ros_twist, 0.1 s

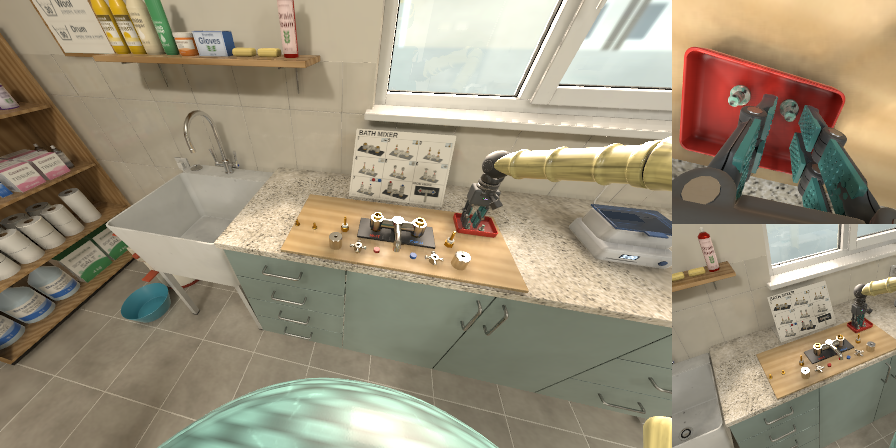R 863 -393 48, -1 0 -100, 6 100 0, 26. Base. Camera 133 12 611, 74 12 -66, 16 -99 0

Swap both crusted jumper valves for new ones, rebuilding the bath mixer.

twist: {linear: {x: -0.001, y: 0.000, z: 0.030}, angular: {x: 0.00, y: 0.00, z: 0.00}}
gripper: {position: 0.026}
cmd_vel: {linear: {x: 0.000, y: 0.000}, angular: {z: 0.00}}
